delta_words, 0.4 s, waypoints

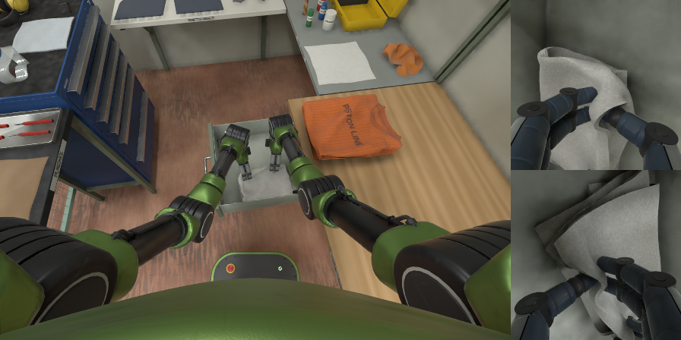R 81 898 448, -5 85 -53, -3 -53 -85, 0, tips 0 -5 142, 12 10 146, -12 9 145. L -40 897 405, 18 85 -49, -25 52 81, 0, tips 0 6 141, 12 -7 144, -12 -8 145. Base. Head 0 64. Camera 1592, 0 90 44, 100 0 0

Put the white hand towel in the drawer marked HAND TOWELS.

R left 1 down 1 away 4 tipnear 1 open 7t500490504i500505501m500505501 L left 2 down 2 away 3 tipnear 1t500499501i500501499m500503500 B500500500
